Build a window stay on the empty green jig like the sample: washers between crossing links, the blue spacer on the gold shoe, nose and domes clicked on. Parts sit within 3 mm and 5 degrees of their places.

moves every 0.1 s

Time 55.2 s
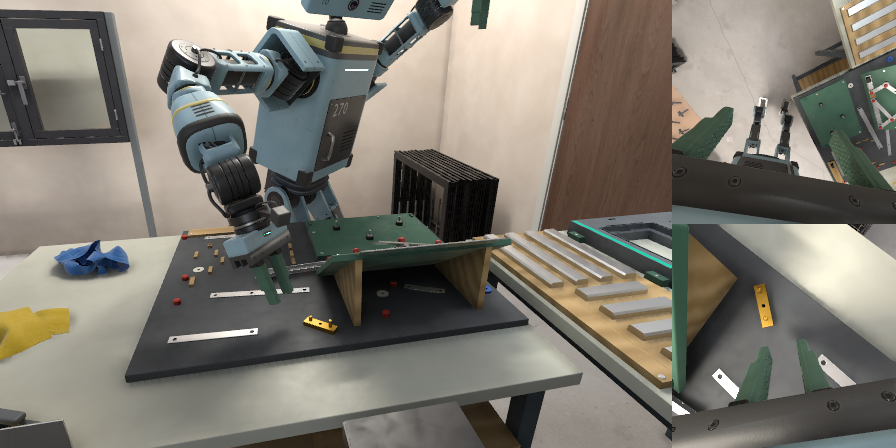C522 R478595393534592482453500412029e426504461 L599478538501600500453500412110e582458605

hold
hold
hold
hold
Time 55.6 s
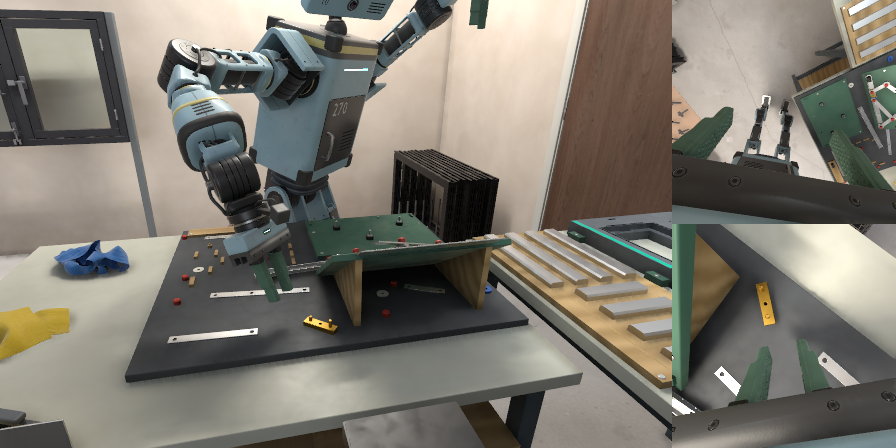C522 R478594394534592482453500412029e426504461 L599477539501600500453500412110e582458605

hold
hold
hold
hold
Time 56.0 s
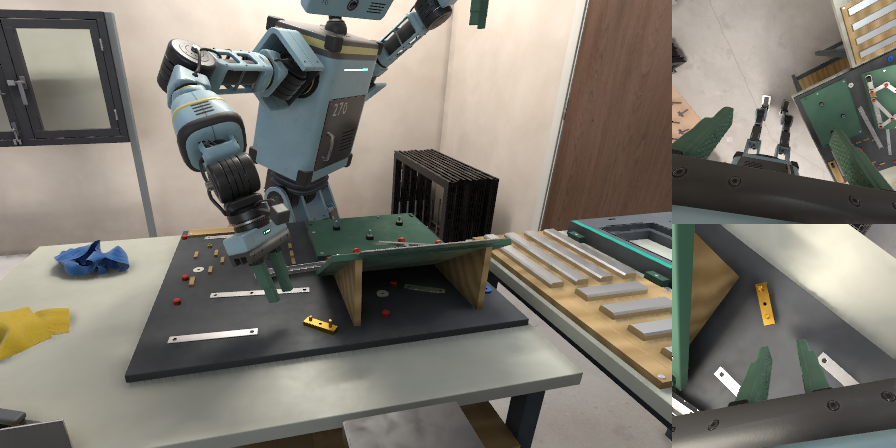C522 R477594394534592482453500412029e426504461 L599477539501600500453500412110e582458605

R505501500
R510503500
R519509500
R525514499
